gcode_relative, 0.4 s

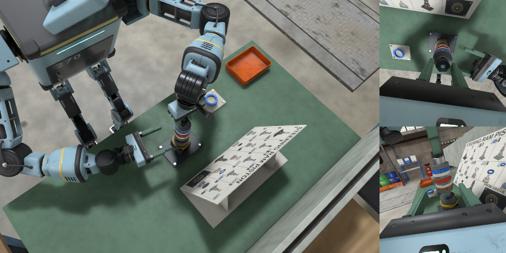R 515 69 959, 19 98 0, 98 -19 -1, 76. L 533 143 1049, 0 -1 -100, -6 -100 1, 41. Camera 877 -201 1989, -30 33 -90, 61 78 8

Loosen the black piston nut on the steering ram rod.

T2 G91 G1 X0.1 Y0.4 Z-0.3 A0.0 B0.0 C-13.7 S41.3
